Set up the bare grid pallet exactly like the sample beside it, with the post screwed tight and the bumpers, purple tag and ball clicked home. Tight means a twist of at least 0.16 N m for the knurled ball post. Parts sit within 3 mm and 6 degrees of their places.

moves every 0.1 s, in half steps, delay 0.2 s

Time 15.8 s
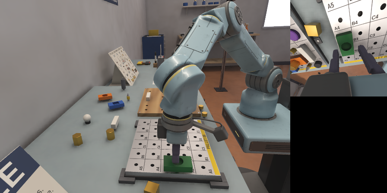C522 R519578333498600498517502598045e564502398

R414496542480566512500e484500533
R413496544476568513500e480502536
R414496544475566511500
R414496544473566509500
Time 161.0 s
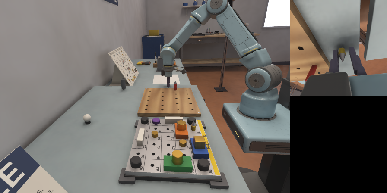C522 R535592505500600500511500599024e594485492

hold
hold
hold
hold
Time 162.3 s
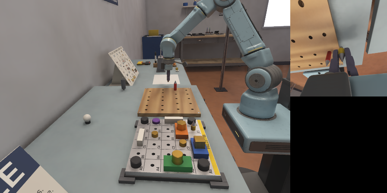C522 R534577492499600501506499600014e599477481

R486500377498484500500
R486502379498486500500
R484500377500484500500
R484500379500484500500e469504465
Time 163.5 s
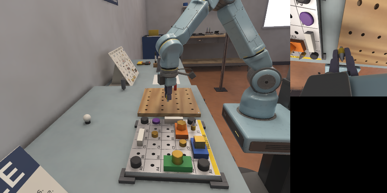C522 R525574411500600500471500596014e580477451

R488522401498488500500e454534447
R492538420500490500500e457536453
R494536456e471526473
R498524486e486514490
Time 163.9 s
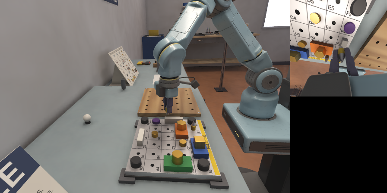C522 R522576386500600500461500592014e570484438

R500510500
R500504500
hold
hold
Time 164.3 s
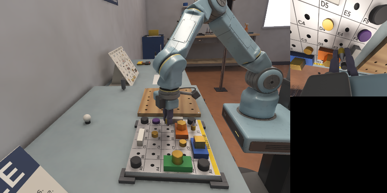C522 R521582380500600500459500591014e565488434

hold
R500508502
R502518502
R502518502
R500512500
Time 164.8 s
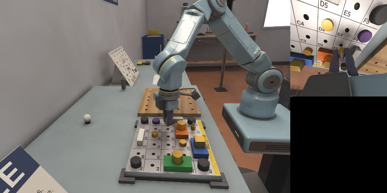C522 R521583380500600500459500591014e565488434

R500508500
R500508500
R500508500
R500510500
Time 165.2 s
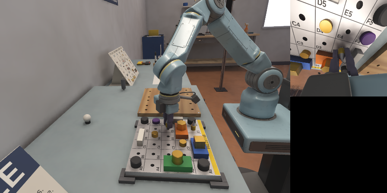C522 R522586380500600500459500591014e564489434

R500512500
R500512500
hold
hold
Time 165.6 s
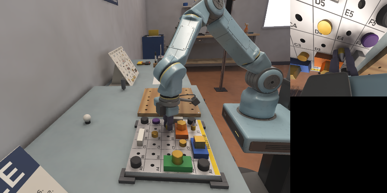C522 R522588380500600500459500591014e563490434

R500502500
R500500500500500500510
R500500500500500500507
hold
hold
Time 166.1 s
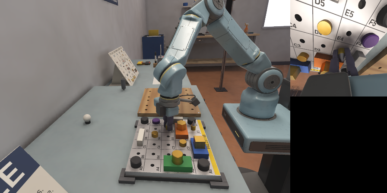C522 R522588380500600500459500591017e563490434

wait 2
R500498498
R502494498
R502482498
R502466500
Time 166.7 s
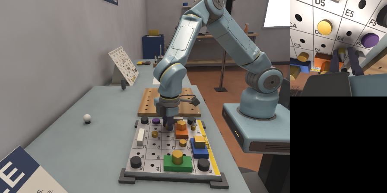C522 R522588380500600500459500591021e563490433

R502446510500502500500
R506430523500506500500
R512426557500512500500
R518430590500520498503e565450557
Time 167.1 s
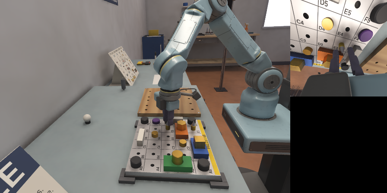C522 R522580380500600500459500591021e567487435

R522450612500524500500e570454560
R524476620500526500500
R526492619500528500500
R524498622500528500500
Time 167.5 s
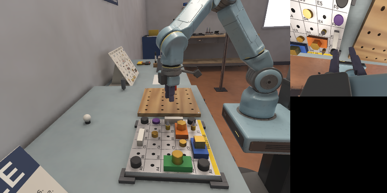C522 R525566398500600500472500596024e581476445

R523500618500526498500
R524500620502526498500
R524500622502528500500
R523500618500528500500e540490527
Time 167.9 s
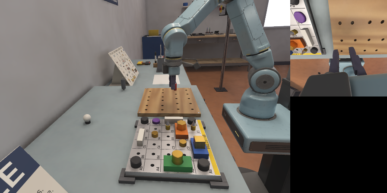C522 R531565424500600500492500600024e594470453

R523500618500526500500e534492528
R524500624500528500500e529494527
R523502618502526500500e523498526
R523508616502526500500
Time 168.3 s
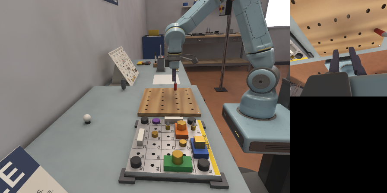C522 R536565451500600500514500599024e603468459

R520522600500522500500
R516536574500518500500
R508536543
R503524516
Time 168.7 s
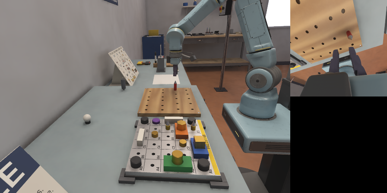C522 R541567476500600500532500595024e607468465

R500512500
hold
hold
hold
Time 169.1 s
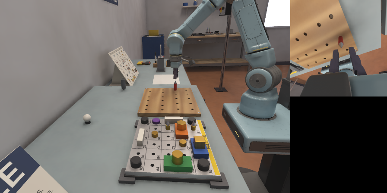C522 R542573482500600500536500593024e604470469

hold
R500510498500502500500
R498522498
R498526498
R500526500
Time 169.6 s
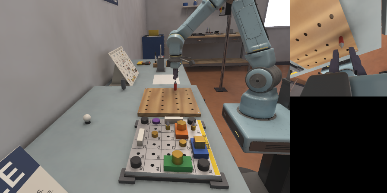C522 R542574481500600500537500593024e604470470

R500526500
R500528500
R500526500
R500526500
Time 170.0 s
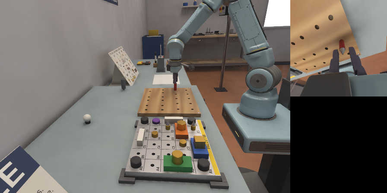C522 R541580481500600500537500593024e600472472

R500518502
R503510504
R503504504
hold
